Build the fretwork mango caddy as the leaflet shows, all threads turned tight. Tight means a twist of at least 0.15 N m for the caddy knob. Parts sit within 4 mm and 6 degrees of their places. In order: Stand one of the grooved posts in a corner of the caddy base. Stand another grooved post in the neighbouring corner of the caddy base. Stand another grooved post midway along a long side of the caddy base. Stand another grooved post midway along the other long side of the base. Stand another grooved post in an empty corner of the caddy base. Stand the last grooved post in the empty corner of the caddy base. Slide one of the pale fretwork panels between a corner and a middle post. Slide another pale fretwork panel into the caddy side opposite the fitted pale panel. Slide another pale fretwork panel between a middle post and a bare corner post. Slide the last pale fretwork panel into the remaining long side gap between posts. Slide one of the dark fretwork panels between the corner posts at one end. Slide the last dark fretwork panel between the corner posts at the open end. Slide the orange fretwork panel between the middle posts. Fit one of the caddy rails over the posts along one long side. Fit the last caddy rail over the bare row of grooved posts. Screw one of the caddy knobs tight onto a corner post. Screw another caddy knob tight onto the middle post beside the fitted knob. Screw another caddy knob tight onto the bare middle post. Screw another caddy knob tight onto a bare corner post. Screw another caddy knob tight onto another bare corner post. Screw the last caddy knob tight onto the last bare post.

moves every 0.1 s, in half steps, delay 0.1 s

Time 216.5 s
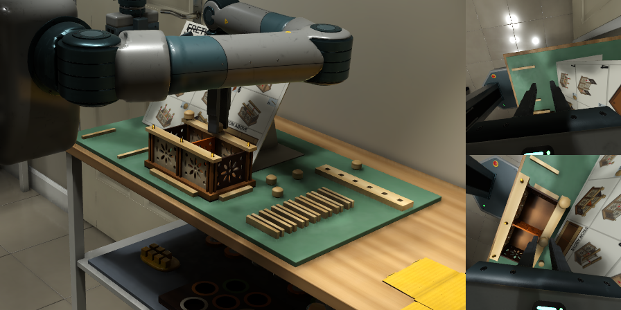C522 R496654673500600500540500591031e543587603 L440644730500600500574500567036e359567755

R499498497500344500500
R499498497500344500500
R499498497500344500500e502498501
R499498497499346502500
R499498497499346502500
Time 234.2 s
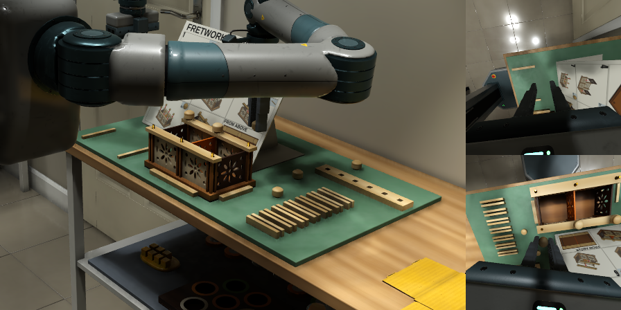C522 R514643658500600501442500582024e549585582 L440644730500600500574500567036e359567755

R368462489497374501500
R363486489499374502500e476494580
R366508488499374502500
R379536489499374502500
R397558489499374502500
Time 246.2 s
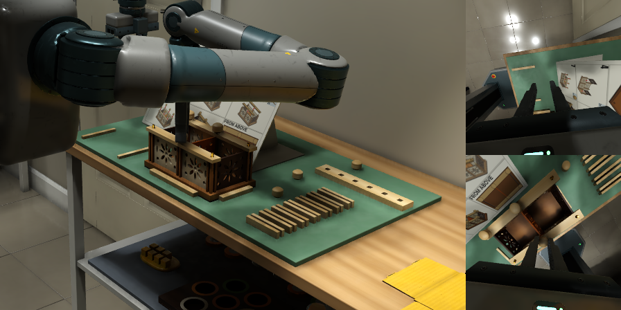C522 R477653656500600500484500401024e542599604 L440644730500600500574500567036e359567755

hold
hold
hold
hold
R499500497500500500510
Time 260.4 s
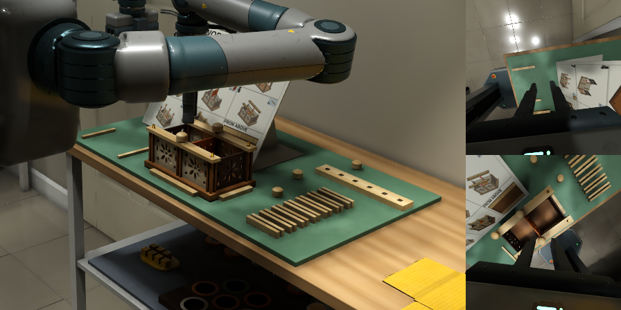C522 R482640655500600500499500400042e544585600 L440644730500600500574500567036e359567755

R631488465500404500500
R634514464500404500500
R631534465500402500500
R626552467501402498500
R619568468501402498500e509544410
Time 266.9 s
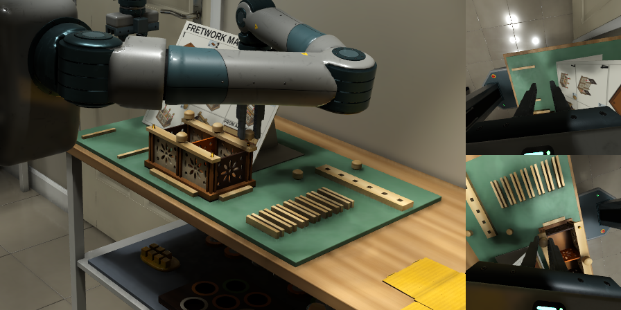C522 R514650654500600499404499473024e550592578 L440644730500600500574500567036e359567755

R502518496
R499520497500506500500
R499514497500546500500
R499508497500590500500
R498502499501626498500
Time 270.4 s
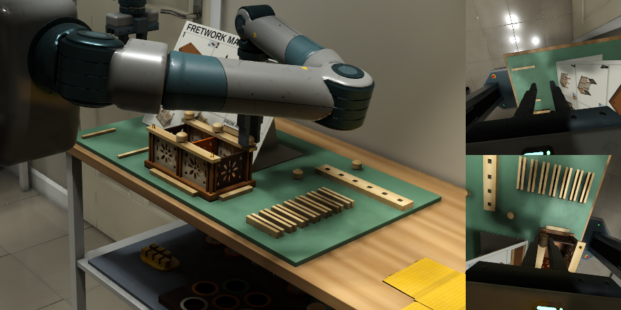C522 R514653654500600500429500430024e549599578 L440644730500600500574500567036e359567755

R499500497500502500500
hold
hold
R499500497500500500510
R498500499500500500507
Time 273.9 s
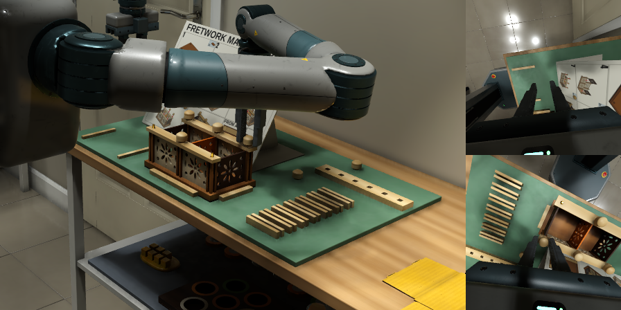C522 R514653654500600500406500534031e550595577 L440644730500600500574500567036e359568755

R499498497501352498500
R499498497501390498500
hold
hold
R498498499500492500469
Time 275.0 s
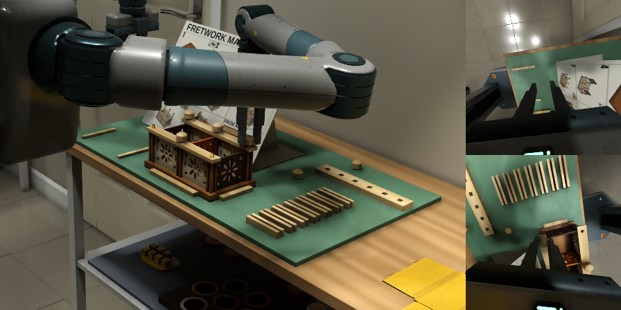C522 R514653654500600500406500467024e550594577 L440644730500600500574500567036e359567755

R499498497500626500500
R499498497502644501500e499498502
R499498497502652501500
R499498497502654501500
R499498497500656500500
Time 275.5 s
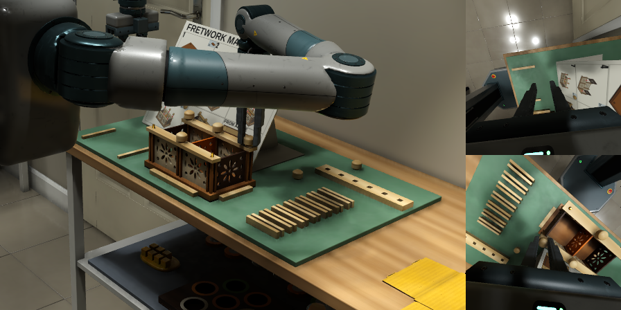C522 R514653654500600500409500541024e550594578 L440644730500600500574500567036e359567755

R498498499500656500500
R500500500500656500500
R500500500500656500500
R499500497500656500500
R499500497501654498500
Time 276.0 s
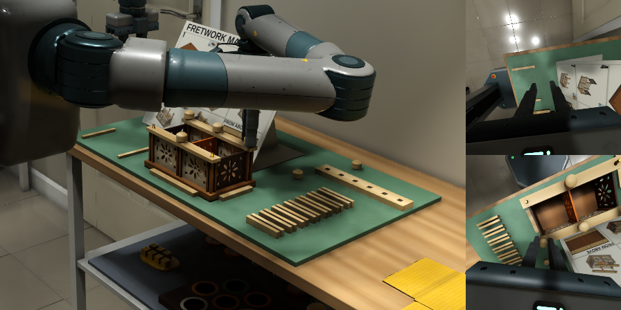C522 R514653654500600500491500600024e550595578 L440644730500600500574500567036e359567755

R499500497501654498500e499502502
R499500497501654498500
R501500498500656500500
R501500498502656501500
R501500498500656500500
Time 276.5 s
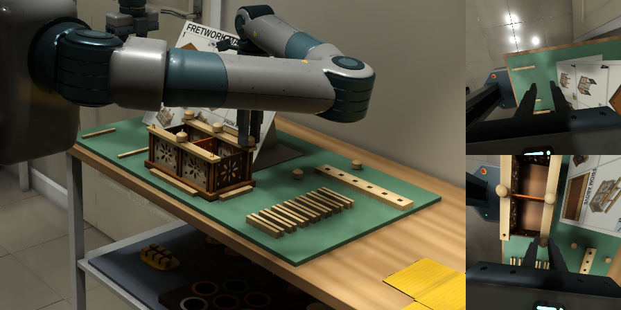C522 R514653654500600500581500558024e550596578 L440644730500600500574500567036e359567755

R499500497501656498500
R499500497501656498500e500502500
R499500497501654498500
R501500498500654500500
R501500498500654500500
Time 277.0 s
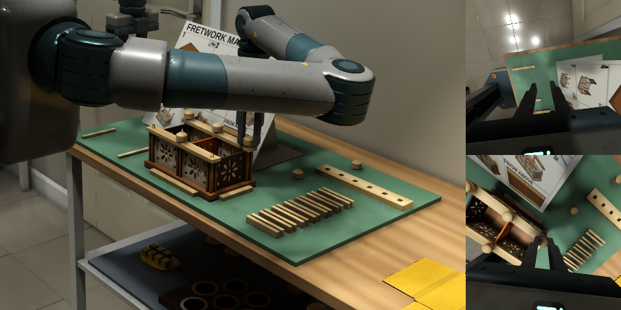C522 R514653654500600500586500449024e549597577 L440644730500600500574500567036e359567755

R501500498500656500500
R499500497498656499500
R499500497498656499500
R499500497498656499500e499502506
R499500497500656500500
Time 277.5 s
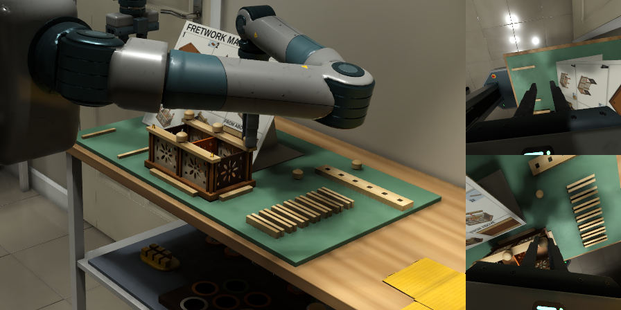C522 R514653654500600500510500400024e549599578 L440644730500600500574500567036e359567755

R499500497500648500500
R499500497500608500500
R499500497500564500500
hold
hold
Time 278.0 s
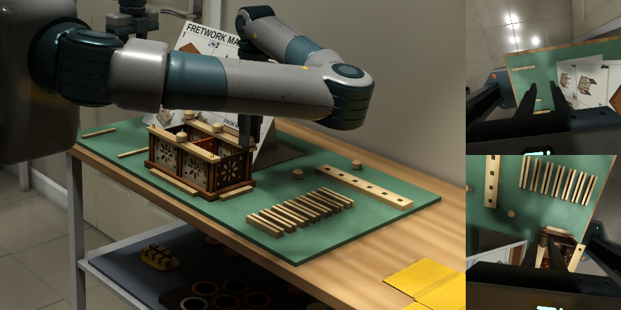C522 R514654654500600500431500428024e549599578 L440644730500600500574500567036e359567755

hold
hold
R498500499500500500510
R498500499500500500507
R498498499500492500500
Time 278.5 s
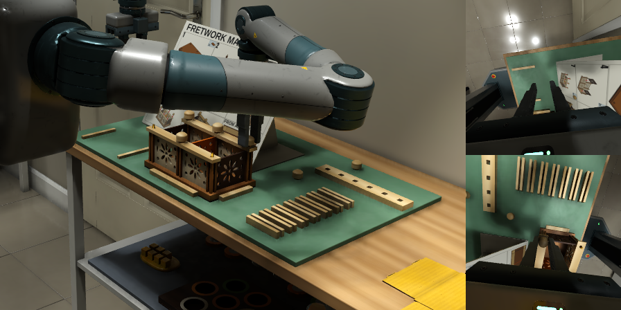C522 R514654654500600500428500431034e549599578 L440644730500600500574500567036e359567755

R499498497500452500500
R499498497500408500500
R499498497500372500500
R498498499500356500500
R498498499500348500500e501490503
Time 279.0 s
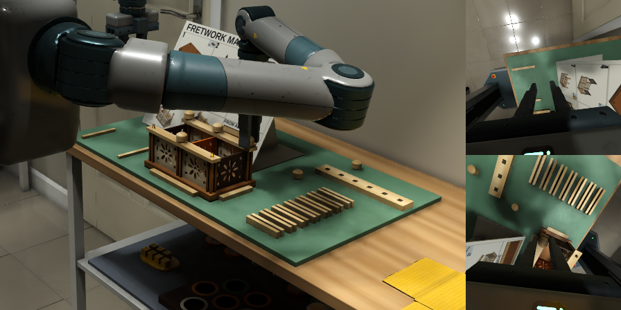C522 R514654654500600500458500409031e549599578 L440644730500600500574500567036e359567755

R498498499500346500500
R499498497501344498500
R501498498501344498500
R501498498500346500500
R501498498500346500500
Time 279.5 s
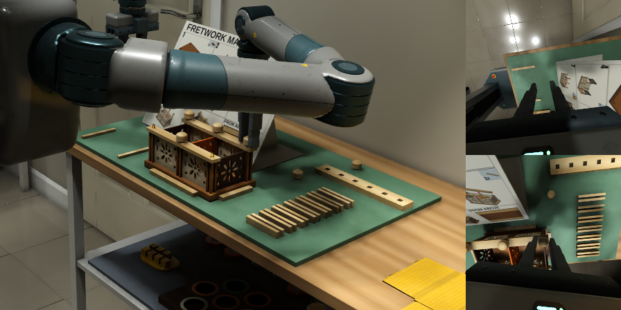C522 R514654654500600500565500424031e549598578 L440644730500600500574500567036e359567755

R499498497500346500500e501494498
R499498497500344500500
R499498497500344500500
R498498499500344500500
R498498499500346500500
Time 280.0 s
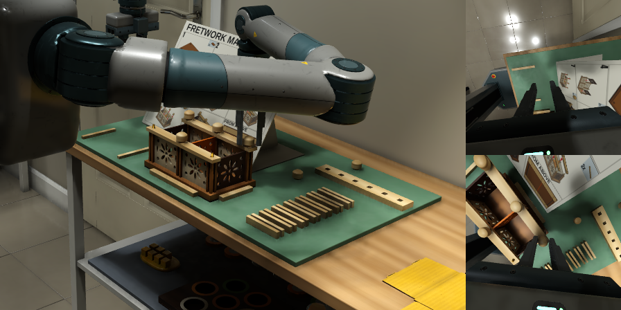C522 R514654654501600500598500518031e549596578 L440644730500600500574500567036e359567755

R498498499500346500500
R499498497500346500500e501494498
R499498497500344500500
R499498497500344500500
R499498497500344500500
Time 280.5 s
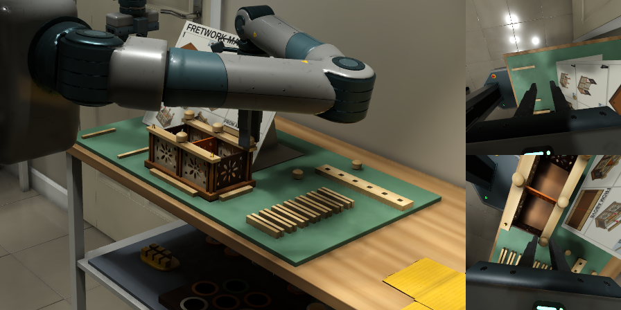C522 R514654654500600500534500594031e550596577 L440644730500600500574500567036e359567755

R499498497500346500500
R499498497500346500500
R498498499500346500500e500490504
R498498499500344500500
R498498499500344500500
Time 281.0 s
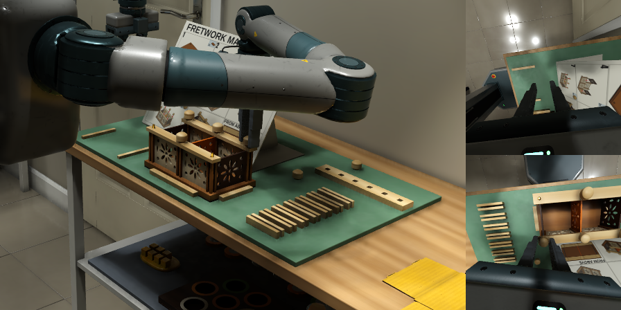C522 R514654654500600500444500583031e550595577 L440644730500600500574500567036e359567755

R499498497500344500500
R499498497500346500500
R499498497501352498500
R499498497501392498500
R498498499501436498500
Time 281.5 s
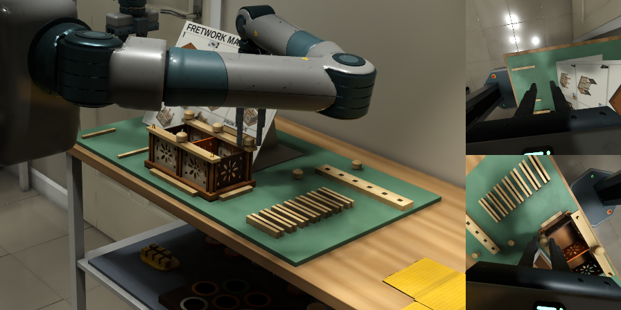C522 R514653654500600500401500484031e550594577 L440644730500600500574500567036e359567755

hold
R498500499500490500469
hold
hold
R499500497
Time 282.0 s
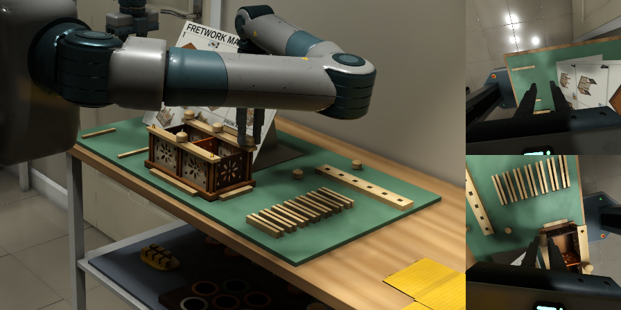C522 R514653654500600500406500466024e550594577 L440644730500600500574500567036e359567755

R499500497500508500500
R499500497500548500500
R499500497500592500500e500500500
R499500497500628500500
R499500497500644500500
R501500498500652500500
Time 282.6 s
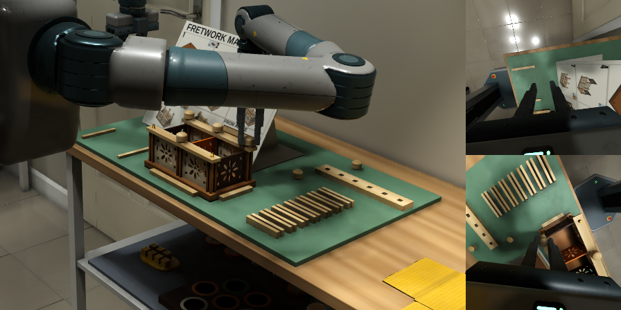C522 R514653654500600500400500503024e550594577 L440644730500600500574500567036e359567755

R501500498500654500500
R501500498500656500500e500504500
R501500498500656500500
R499500497500656500500
R499500497500654500500
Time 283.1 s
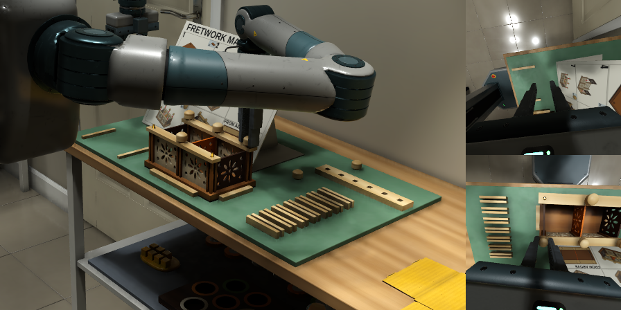C522 R514653654500600500451500587024e550595578 L440644730500600500574500567036e359567755

R499500497500654500500e500504500
R499500497500654500500
R501500498500656500500
R501500498500656500500
R501500498500656500500
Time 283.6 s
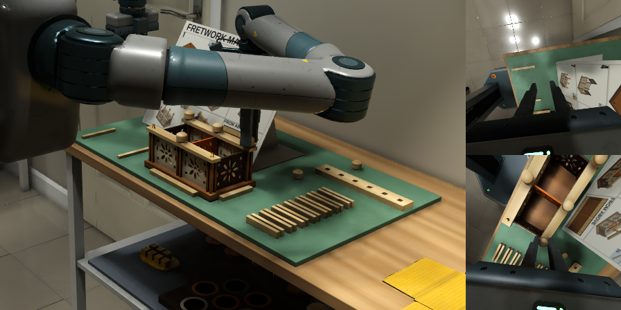C522 R514653654500600500551500586024e550596578 L440644730500600500574500567036e359567755

R499500497501656498500e500500504
R499500497501654498500
R499500497501654498500
R499500497500654500500
R501500498500656500500
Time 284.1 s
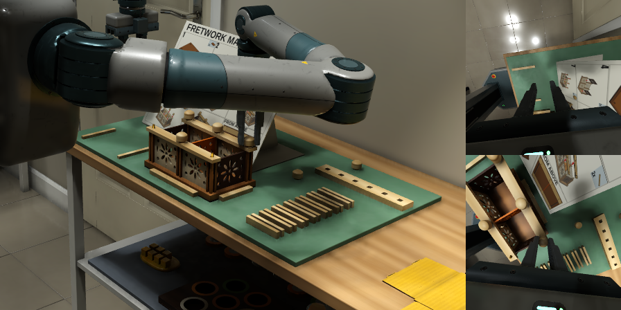C522 R514654654500600500599500489024e550597577 L440644730500600500574500567036e359567755

R501500498500656500500
R499500497500656500500
R499500497500656500500
R499500497498656499500
R499500497498654499500e498504508
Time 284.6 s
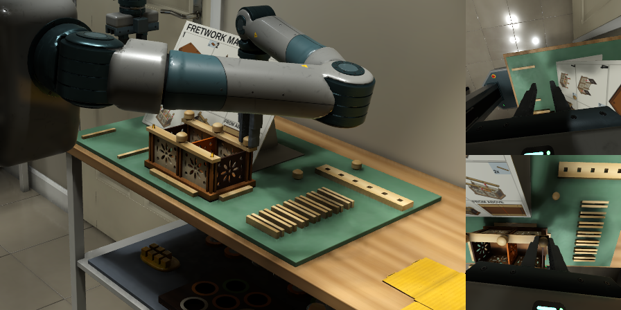C522 R514654654500600501540501408024e549598577 L440644730500600500574500567036e359567755

R499500497498654499500
R499500497500654500500
R499500497500648500500
R499500497500610500500
hold
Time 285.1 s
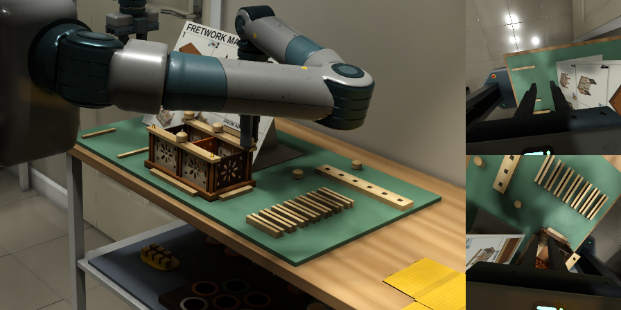C522 R514654654500600500450500413024e549599578 L440644730500600500574500567036e359567755

hold
hold
hold
hold
R499500497500502500510
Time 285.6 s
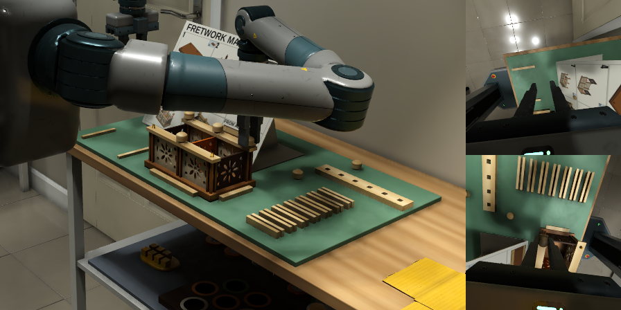C522 R514654654500600500428500430024e549600578 L440644730500600500574500567036e359567755

R499500497500500500507
hold
R500498500500500500500
R498498499500494500500
R498498499500460500500
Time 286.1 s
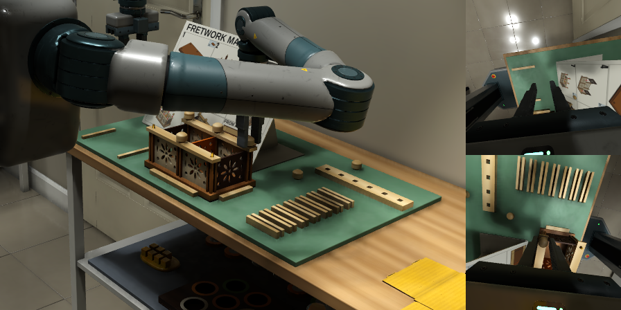C522 R514654654500600500428500430031e549600578 L440644730500600500574500567036e359567755

R499498497500420500500e500494500
R499498497500388500500
R501498498500374500500
R499498497500368500500
R498498499500366500500
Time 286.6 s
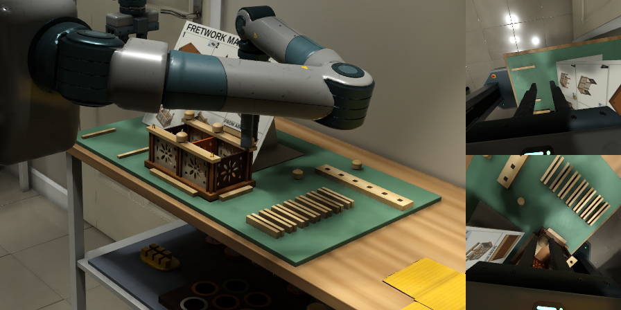C522 R514654654500600500479500402031e549599578 L440644730500600500574500567036e359567755

R498498499500366500500
R498498499500366500500e501488503
R499498497501364498500
R499496497501364498500
R499496497500364500500
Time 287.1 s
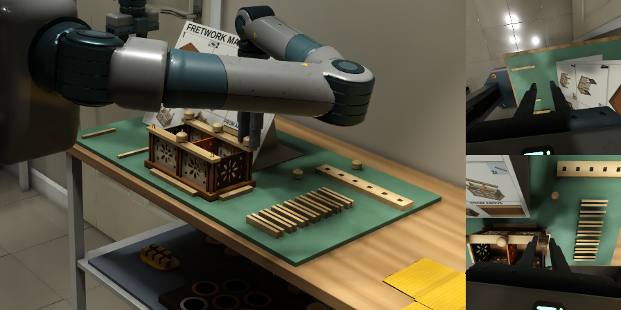C522 R514654654500600500564499423031e549597578 L440644730500600500574500567036e359567755

R499496497500366500500
R501498498500366500500
R499498497500372500500
R498498499500406500500
R498498499500444500500
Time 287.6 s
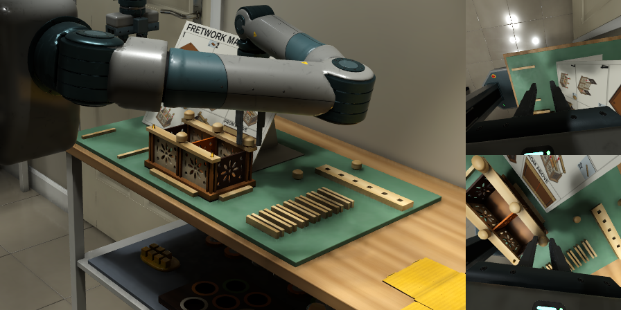C522 R514653654501600500600499502031e549597578 L440644730500600500574500567036e359567755

hold
R499498497500492500469
R499498497
hold
hold
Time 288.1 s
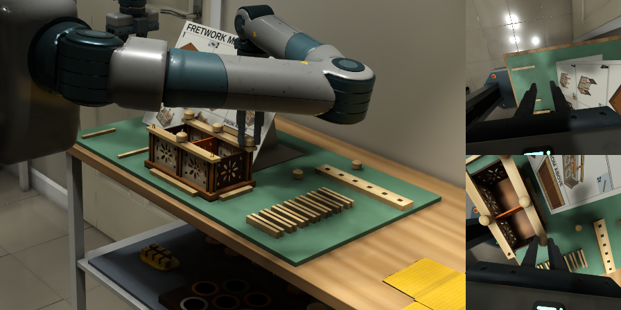C522 R514653654501600500598499518024e549597578 L440644730500600500574500567036e359567755

R499498497500498500500
R499498497500482500500
R499500497500468500500
R499502497500470500500
R498506499
R498506499500506500500
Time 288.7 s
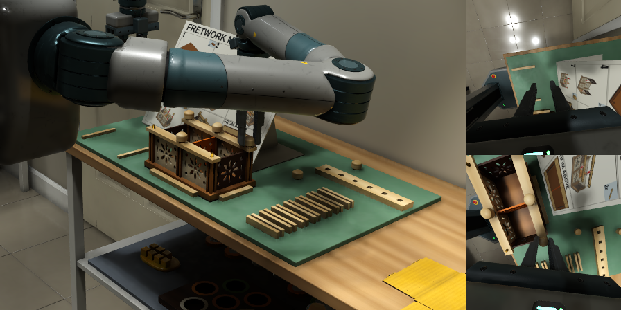C522 R514653654501600500595499531024e549597578 L440644730500600500574500567036e359567755

R498506499500530500500
R499506497499564502500
R499506497501592503500e499504497
R499506497502612501500
R499506497500622500500
